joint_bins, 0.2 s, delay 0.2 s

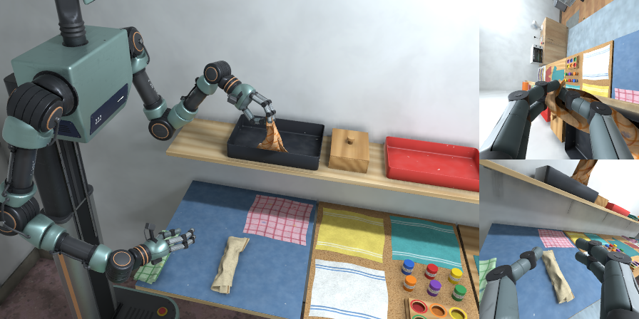R joints -24 12 95 102 -59 -38, 375 -105 1024, 48 87 -16, 84 -40 36, 50, tips 0 -34 146, 12 33 147, -12 33 147. L joints 14 5 130 24 -82 0, 578 166 1314, 82 -35 -45, -48 0 -88, 0, tips 0 5 143, 12 -7 146, -12 -7 146. Torso joints 939. Base. Camera 754 -1015 1975, -18 80 -56, 97 23 2

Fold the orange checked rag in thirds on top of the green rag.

132 126 124 129 128 143 102 128 128 128 128 128 128 128 128 128 123 125 128 142 134 120 0 128 128 128 128 128 128 128 128 128 128 128 128 128
